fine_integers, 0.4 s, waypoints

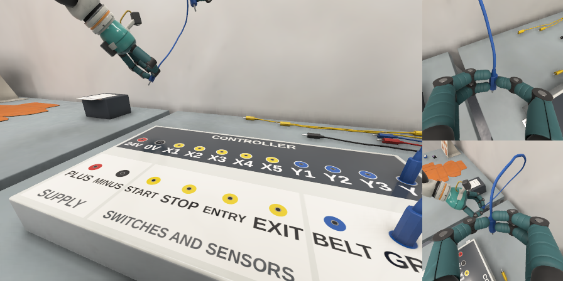R 664 43 1122, 61 52 -60, 64 -76 -1, 5, tips 0 -13 130, 12 7 130, -12 11 132. L 729 161 956, 45 -51 -73, -74 -67 1, 7, tips 0 13 130, 12 -11 131, -12 -11 131. Base. Head 0 23. Camera 193 0 984, 92 0 -39, 0 -100 0
66443,4336,112152,-24039,-8744,-12038,504,0,-1307,13023,1151,730,12994,-1152,1084,13160,72910,16054,95556,24419,-10736,9559,724,0,1350,12997,1151,-1073,13062,-1151,-1097,13101,0,0,0,7,4010

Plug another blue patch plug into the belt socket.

66435,4348,112158,-24039,-8747,-12036,0,0,637,11541,1151,-602,12111,-1152,-748,12055,72906,16057,95560,24419,-10736,9559,0,0,-516,11649,1151,318,12153,-1152,555,11989,-559,671,-195,9,4007
